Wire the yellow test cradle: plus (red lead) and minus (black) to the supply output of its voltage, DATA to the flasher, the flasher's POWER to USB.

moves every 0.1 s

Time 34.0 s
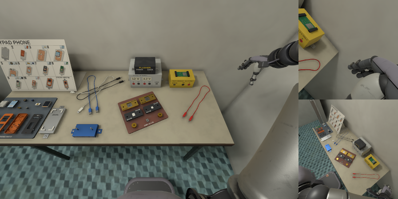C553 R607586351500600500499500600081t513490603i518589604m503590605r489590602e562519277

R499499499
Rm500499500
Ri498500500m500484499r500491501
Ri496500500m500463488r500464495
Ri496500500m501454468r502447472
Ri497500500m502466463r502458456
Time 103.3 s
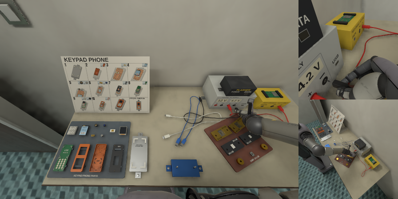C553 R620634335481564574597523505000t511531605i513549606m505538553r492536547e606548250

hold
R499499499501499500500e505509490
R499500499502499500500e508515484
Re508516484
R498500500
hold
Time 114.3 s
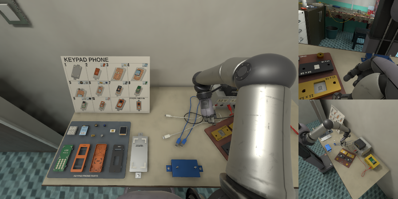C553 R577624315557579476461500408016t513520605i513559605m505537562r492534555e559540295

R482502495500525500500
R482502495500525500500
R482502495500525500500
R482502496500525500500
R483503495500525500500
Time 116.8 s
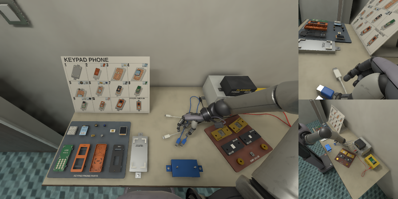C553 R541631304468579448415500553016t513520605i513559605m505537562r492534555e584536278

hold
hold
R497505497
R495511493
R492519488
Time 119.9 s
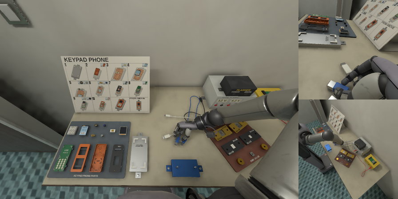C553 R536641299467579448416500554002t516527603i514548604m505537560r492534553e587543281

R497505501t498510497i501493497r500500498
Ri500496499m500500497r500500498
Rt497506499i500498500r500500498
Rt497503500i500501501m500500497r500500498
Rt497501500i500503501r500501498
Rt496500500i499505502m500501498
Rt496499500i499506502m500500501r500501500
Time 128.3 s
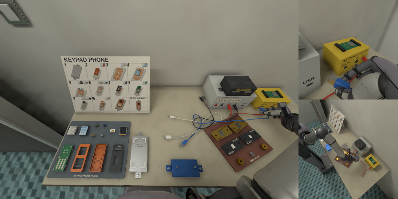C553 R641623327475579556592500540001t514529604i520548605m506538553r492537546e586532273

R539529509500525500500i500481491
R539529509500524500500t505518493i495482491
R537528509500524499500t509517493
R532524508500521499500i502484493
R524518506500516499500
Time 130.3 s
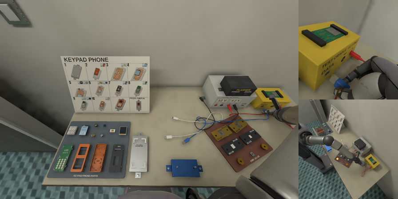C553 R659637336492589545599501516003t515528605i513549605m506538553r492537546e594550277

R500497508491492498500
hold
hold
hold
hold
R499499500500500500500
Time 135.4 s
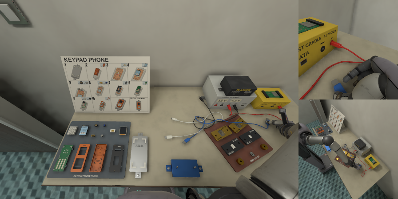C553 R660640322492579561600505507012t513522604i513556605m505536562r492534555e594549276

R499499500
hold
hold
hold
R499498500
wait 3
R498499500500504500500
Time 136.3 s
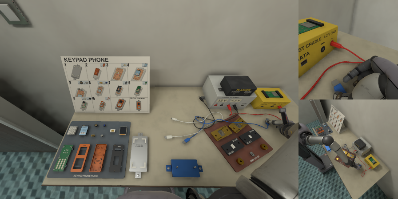C553 R660639323492579561600505506012t513522604i513556605m505536562r492534555e594549276

R497500500500508499500
R496500499500514498500
R495501499500518498500
R494501499499521498500e460513541
R494501499499522498500e452522545
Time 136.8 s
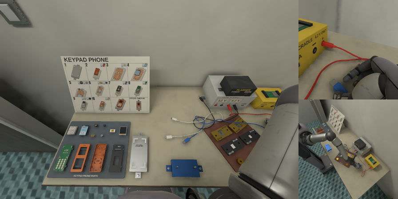C553 R659640322507579561599503484012t513522604i513556605m505536562r492534555e585550286

R494501500499522497500e446531545
R494502500500521497500e451535537
R495504501500516497500e465529524
R497505500e480522513
Re493512505
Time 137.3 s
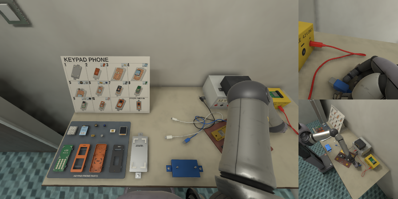C553 R658642322524579557592500462012t513522604i513556605m505536562r492534555e568562299

R499501499500501500500
hold
Rt500504500i500497500
hold
Rt500504500i500497500
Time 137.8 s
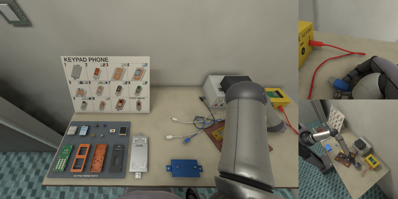C553 R658642322524579557592500461008t513525604i513554605m505536562r492534555e567563300

Rt500504500i500496500
hold
Rt500503500i500496500
Rt500506498i501494498m500500499
Rt501513495i502487495m500500498r500500497
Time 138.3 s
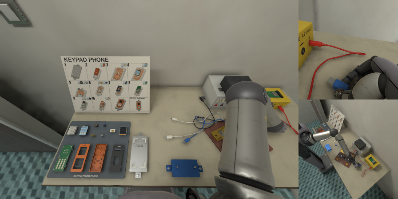C553 R658642322524579557592500461004t513527604i513551605m505536562r492534555e567563300

Rt502520492i504481492m500500497
Ri503482492m500500497
Ri501481492m500500497r500500498
Rt504518493m500500497r500500498
Rt505519493r500500498
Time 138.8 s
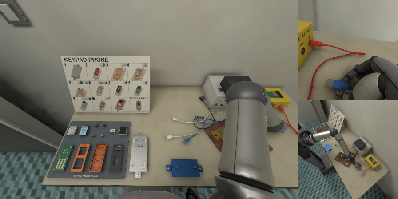C553 R658642322524579557592500461002t511529604i516550605m505536557r492534551e567563300

Rm500500497r500500498
hold
Rt505518493m500500498r500500498
hold
R500499499t506518493m500501498r500501498
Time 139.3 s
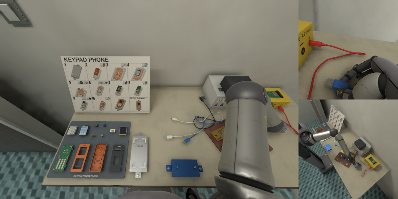C553 R658642322524579557592500461002t512529604i517550605m505537554r492534548e567563300

hold
hold
hold
R499495500
R499492500e499496500
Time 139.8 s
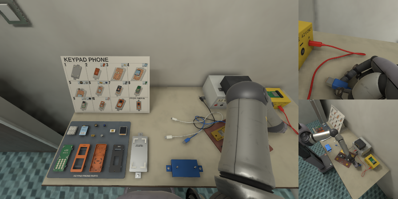C553 R658641322524579557592500461002t514529604i517550605m505537553r492535547e567563300

R500488503500498500500e498495500
R500487508499495501500e503493498
R501488515498491501500e508490495
R502490519498488502500e514489492
R502492522497486502500e519488489
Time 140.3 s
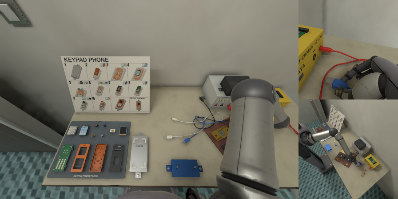C553 R659637327517580557596501471003t514529604i517550605m505537553r492535547e569559299

R502494523497486502500
R502494520498488502500t505519492i500481491r499501500
R502495515498490501500
R501496508
R500497504
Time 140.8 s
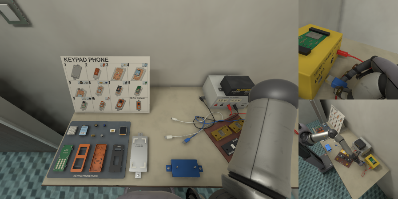C553 R659636334507582556599502485003t517529604i517550605m505537553r491536547e576555294

hold
hold
hold
R499499501499495500500
R500500502497490501500
R500500503496486501500
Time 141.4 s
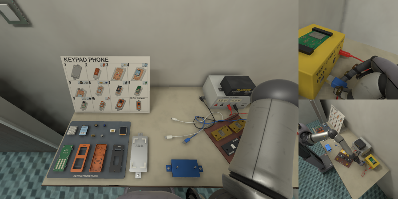C553 R659636335504583555599502490003t517529604i517550605m505537553r491536547e578554293

R501500503495486501500
R500500502497490500500
hold
hold
hold
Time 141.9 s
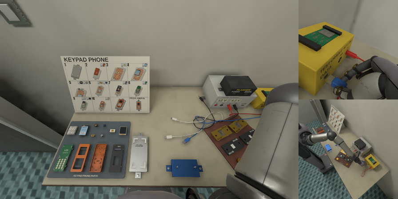C553 R659636336496585552600503503003t518529604i517550605m505537553r491536547e583553289

hold
R499499500
R499499501
R498499503
R498499503
R498499503
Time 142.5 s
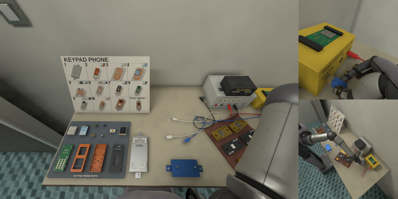C553 R659636336496585552600503503003t518529604i517550605m505537553r491536547e583553289

R499499503
R499499503t501519493
hold
hold
hold
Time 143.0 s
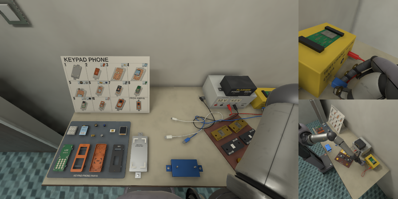C553 R659636337497585552600503502003t517528604i517550605m505537553r491536547e583554289

R498499503t503528486i502473485
R498499505t503531484i503471483
R498499507t503532483i504470483
R499499507i506471484
R499500507500500500500
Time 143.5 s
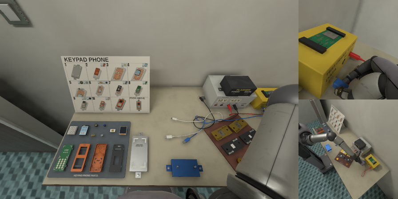C553 R659636339497585552600502502002t515529604i513550605m505537553r491536547e584554289

hold
R498500505
hold
hold
hold
R497501505500499503500t506534480i508467480e512497489
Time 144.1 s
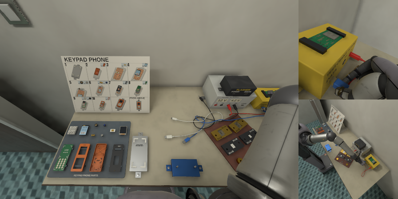C553 R659636339497586552600502502002t514529604i513550605m505537553r491536547e584554289

R498502503499500505500t506535479i508467479e524495477
R499502503499500501500i508466479e542493452
R498500505501500494500e544499447
R498500505501500495500e525501469
R499497506502499500500
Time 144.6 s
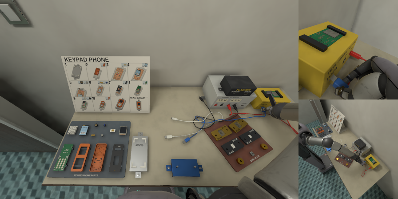C553 R659637339498586551600501502002t515529604i513550605m505537553r491536547e597552274

R499497507
R499497507501499501500
R498499506
hold
R498500504
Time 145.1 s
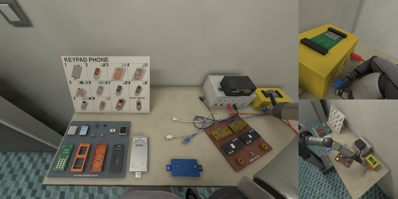C553 R659636340496585552600503503002t514529604i513550605m505537553r491536547e596552275

hold
hold
R498500503t504529485i506472484
R499499502t501512496i502488496
Rt500499500i500501500
R499500499t501498500i500502500
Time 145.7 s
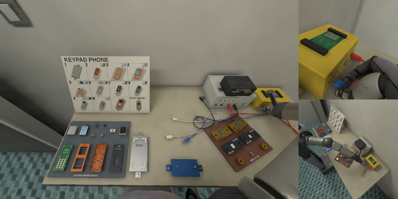C553 R659636340496585552600503503004t513528604i513551605m505537553r491536547e596551275

R500503492502501500500t501498500i500503500
R499502487506501499500t501497500i500503500e531512448
R500501482509502498500t500495500i500504500m500500502r500499503e536520437
R498499485510501497500t499495500i500502500m500499506r500499504
R497499491508501498500t499498500m500498506r500499504
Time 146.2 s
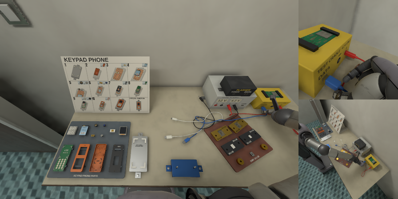C553 R660637335499581558600501501012t514522604i513556605m505537555r491535550e606556258

Rt499500500r501499504
Rm500499503r501499504
Rm500500502
hold
Rm500501501r500500501
R499500499t500504500i500496500m500501502
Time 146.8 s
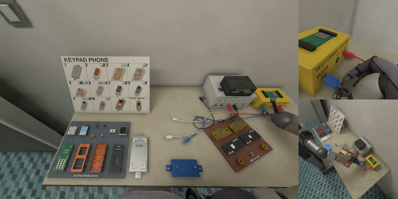C553 R659637334499579562600500501011t513522604i513556605m505535560r492534555e608559253

R498501500m500501502
Rt500504500i500496500
Rt499504500i500496500
Ri500496500
R499499499t499503500i500496500
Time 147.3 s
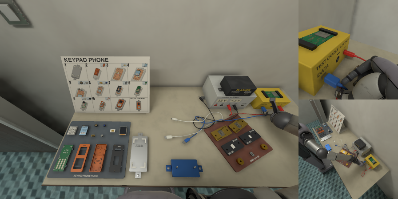C553 R659637334499579561600500501003t513528604i513550605m505536562r492534555e608559253

Rt500504500i500496500
Rt500504500i500496500
R499499501t500504500i500495500
R499499503t500504500i501495500
R500498505t500505500i501495499
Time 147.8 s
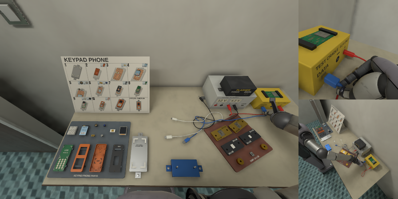C553 R659637334499579561600500501000t512532605i514545606m505536562r492534555e608559253

R500497507t501505500i501494498
R499497508t501506499
R498497509i501496499
R496497510t502514496i502489496m500500498r500500499
R496497512t503519493i503484493m500500497r500500497
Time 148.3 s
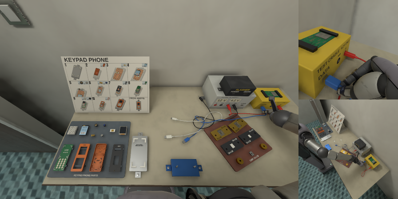C553 R659637336500579561600500500000t511534605i514543605m505536562r492534555e608559256

R495497514t504520492i504481491
R495497516m500500497r500500498
R494497516r500500498
R494497515501498500500i504481491m500500497r500500498
Rr500500498
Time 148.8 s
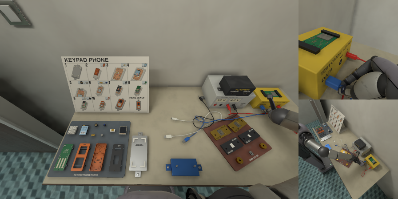C552 R659637338501579561600500500000t510535605i514543606m505537557r492534551e607559259

Rm500500497r500500498
Rr500500498
Rm500500498r500500498
hold
R495498509t504511496i502488495m500500501r500500501
R497498505t503497499i500502499m500500505r500500504
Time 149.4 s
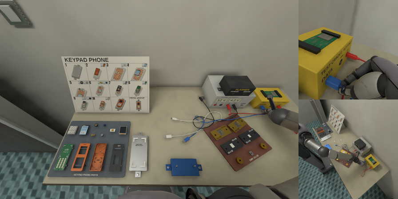C552 R659637338501579561600499500000t510535605i514544606m505536555r492534549e607559259

R498499503t503488500i499511500m500500505r500500506
R499499501t503487500i499513500m500500505r500499505
R499499500t502487500i499513500m500500502r500500503
R501497499t500494500i499513500m500500502
R500494497t500499500m500500502
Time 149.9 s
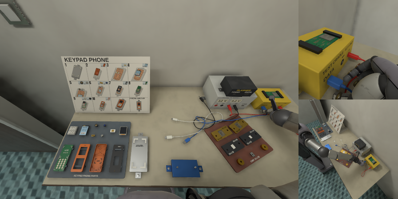C553 R660637337499579561600500501015t513520604i513560605m506536561r492534555e608559256

R499486493i500499500
R496472485e495471490
R493461474500500499500i500496501e489454487
R484458463500501498500e484444481
R474461455499502496500e477440481
